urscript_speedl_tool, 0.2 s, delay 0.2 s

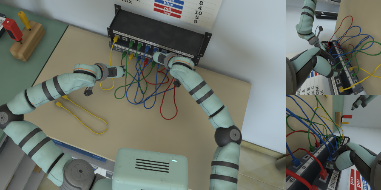R 115 1012 657, 23 70 67, -95 0 33, 2, tips 15 29 103, 14 50 105, 6 38 53. L -69 976 567, 0 74 67, -100 0 0, 14, tips 13 -21 105, 13 -58 106, 6 -36 62. Base. Camera 1219, 3 91 42, 100 -3 0

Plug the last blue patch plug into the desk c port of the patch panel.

speedl(in_tool([-0.018, 0.000, 0.016, 0.00, 0.00, 0.00]), a=5) # right
rq_move(255) # right
set_thumb([0.000, 0.000, 0.000]) # right
set_index([0.000, 0.000, 0.000]) # right
set_middle([0.000, 0.000, 0.000]) # right
speedl(in_tool([0.001, 0.002, -0.002, 0.00, 0.00, 0.00]), a=5) # left
rq_move(212) # left
set_thumb([0.000, 0.000, 0.000]) # left
set_index([0.000, 0.000, 0.000]) # left
set_middle([0.000, 0.000, 0.000]) # left
set_base([0.000, 0.000, 0.00])
